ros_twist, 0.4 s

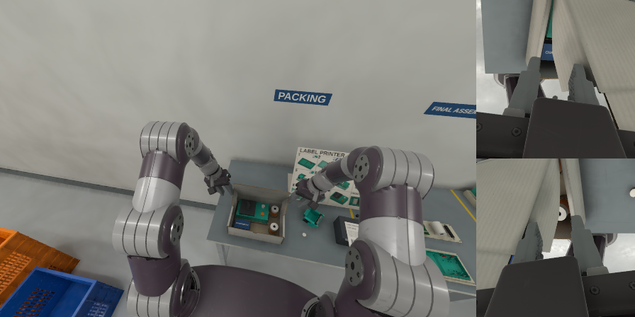R 455 -148 216, 3 35 -94, -4 -94 -35, 35. L 449 149 213, 3 -35 -94, 5 -94 35, 35. Base. Camera 22 14 869, 69 13 -71, 19 -98 0

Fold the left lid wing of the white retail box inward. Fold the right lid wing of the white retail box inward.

right_twist: {linear: {x: -0.101, y: 0.003, z: -0.104}, angular: {x: -0.05, y: 0.00, z: -0.02}}
right_gripper: {position: 0.036}
left_twist: {linear: {x: -0.099, y: -0.002, z: -0.106}, angular: {x: 0.07, y: 0.01, z: 0.01}}
left_gripper: {position: 0.035}
cmd_vel: {linear: {x: 0.000, y: 0.000}, angular: {z: 0.000}}
